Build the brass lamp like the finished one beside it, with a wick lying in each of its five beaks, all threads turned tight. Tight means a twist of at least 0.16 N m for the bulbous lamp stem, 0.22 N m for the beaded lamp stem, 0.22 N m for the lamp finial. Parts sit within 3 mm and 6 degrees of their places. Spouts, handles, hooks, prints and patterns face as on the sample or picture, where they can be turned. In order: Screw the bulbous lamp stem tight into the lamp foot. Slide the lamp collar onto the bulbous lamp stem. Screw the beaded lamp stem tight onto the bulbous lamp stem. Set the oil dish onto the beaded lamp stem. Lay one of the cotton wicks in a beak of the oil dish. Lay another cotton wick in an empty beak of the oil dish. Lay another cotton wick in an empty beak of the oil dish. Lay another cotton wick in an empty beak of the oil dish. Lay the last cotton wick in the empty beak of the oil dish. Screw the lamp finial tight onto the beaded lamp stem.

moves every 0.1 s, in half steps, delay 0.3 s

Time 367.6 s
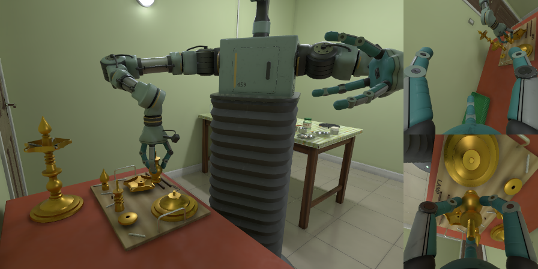C514 R465576434501600500419501442038t500473645i524513645m478513645e417495479 L568501375402510517520543588142t500582647i571459647m429459647e680494410

R532524481500486500500
R511520495
hold
Ri464481476m533480477
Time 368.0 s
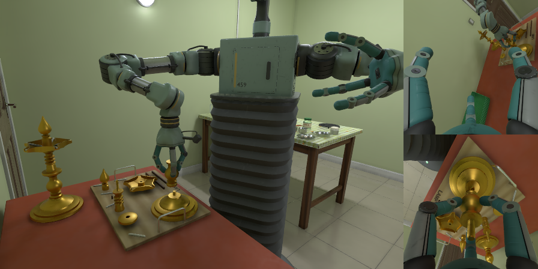C514 R478578427500600501432501427038t500473645i524513645m478513645e423497464 L568501374402510517520543588142t500582647i571459647m429459647e680494410

R500496504
hold
hold
R498496502
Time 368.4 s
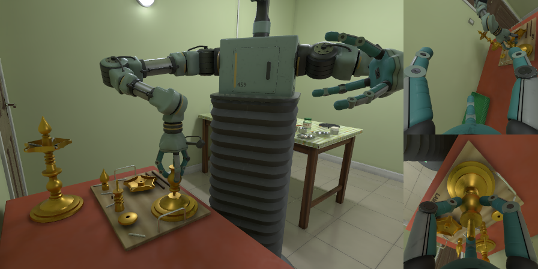C514 R478580426500600501433501426038t500473645i524513645m477513645e424498464 L568501375402510517520543588142t500582647i571459647m429459647e680494410

R498500502
R498504502
R498506502
R500506502
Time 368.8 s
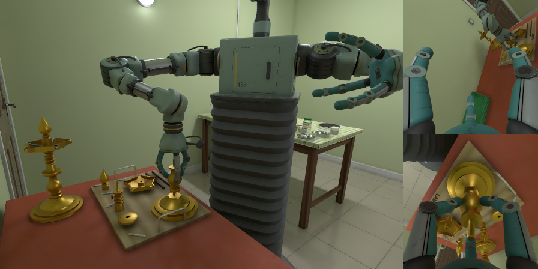C514 R478581426500600500433501426038t500473645i524513645m477513645e424498464 L568501375402510517520543588142t500582647i571459647m429459647e680494410

R500506502
R500506502
R500506502
R500506502
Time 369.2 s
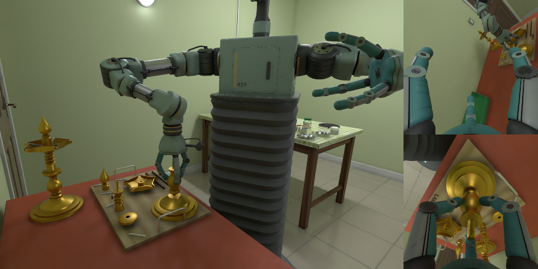C514 R478583426500600501433501426038t500473645i524513645m477513645e424500464 L568501375402510517520543588142t500582647i571459647m429459647e680494410

R500504500
R500494502
hold
hold
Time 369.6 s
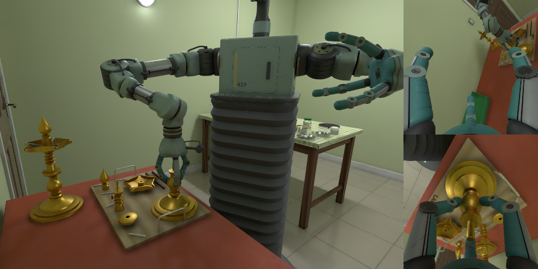C514 R478584426500600500433501426038t500473645i524513645m477513645e424500464 L568501375402510517520543588142t500582647i571459647m429459647e680494410

hold
hold
hold
R500496500500504500500
